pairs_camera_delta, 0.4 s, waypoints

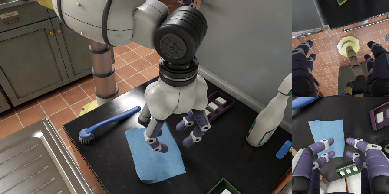R 80 117 665, 4 70 71, 97 -20 14, 45, tips 29 -35 234, 29 35 235, -29 35 235, -29 -35 235. L 80 -313 950, 0 72 70, -92 27 -29, 202, tips 29 117 235, 29 -117 234, -29 -117 234, -29 117 234. Camera 1467, 0 -72 -70

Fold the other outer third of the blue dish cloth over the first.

R: position x=+4 y=+29 z=+36 rotation rx=-1.8 ry=-2.8 rz=+1.3 grip=-1 thumb thumb_x=+0 thumb_y=+0 thumb_z=+0 index index_x=+0 index_y=-1 index_z=+0 middle middle_x=+0 middle_y=+0 middle_z=+0 ring ring_x=+0 ring_y=+0 ring_z=+0 | L: position x=+0 y=+0 z=+0
